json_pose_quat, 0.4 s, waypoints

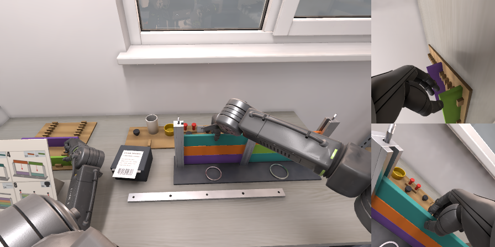R 545 189 164, 6 2 -100, 84 54 6, 4, tips 13 30 105, 20 46 105, 5 47 106, -9 36 47, -18 35 42. L 250 649 67, -49 72 -49, -83 -56 0, 17, tips 13 -24 105, 20 -54 106, 5 -54 105, -8 -34 55, -18 -33 50. Base. Head 32 41. Camera 124 47 604, 63 40 -66, 53 -85 0
{"right": {"position": [0.545, 0.189, 0.164], "rotation": [0.020, 0.478, 0.878, 0.022], "gripper": 0.004, "thumb": [0.013, 0.030, 0.105], "index": [0.020, 0.046, 0.105], "middle": [0.005, 0.047, 0.106], "ring": [-0.009, 0.036, 0.047], "little": [-0.018, 0.035, 0.042]}, "left": {"position": [0.250, 0.649, 0.067], "rotation": [0.238, -0.763, 0.402, 0.447], "gripper": 0.017, "thumb": [0.013, -0.024, 0.105], "index": [0.020, -0.054, 0.106], "middle": [0.005, -0.054, 0.105], "ring": [-0.008, -0.034, 0.055], "little": [-0.018, -0.033, 0.050]}, "base": [0.000, 0.000, 0.000], "head": [0.560, 0.722]}

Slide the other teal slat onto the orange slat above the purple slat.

{"right": {"position": [0.546, 0.189, 0.164], "gripper": 0.000, "thumb": [0.013, 0.028, 0.105], "index": [0.020, 0.047, 0.105], "middle": [0.005, 0.048, 0.106]}, "left": {"position": [0.246, 0.654, 0.055], "rotation": [0.239, -0.761, 0.401, 0.450], "gripper": 0.018, "thumb": [0.013, -0.024, 0.104]}}
